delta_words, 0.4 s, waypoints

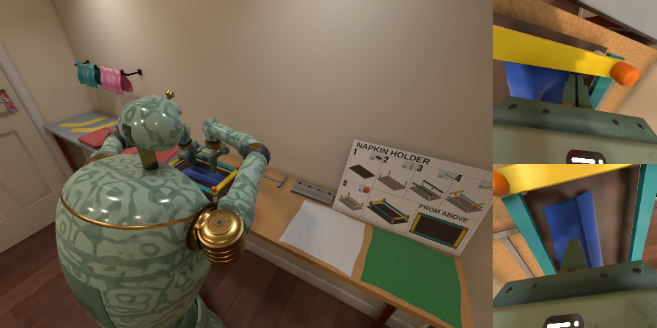R -155 617 842, -6 99 -9, -51 -11 -85, 0. L -273 649 952, 13 96 23, 46 -26 85, 2. Base. Camera 687, 0 57 82, 100 0 0

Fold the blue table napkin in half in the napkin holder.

R left 8 down 29 away 2 tipnear 1 tipleft 1 L right 0 open 3 B500500500
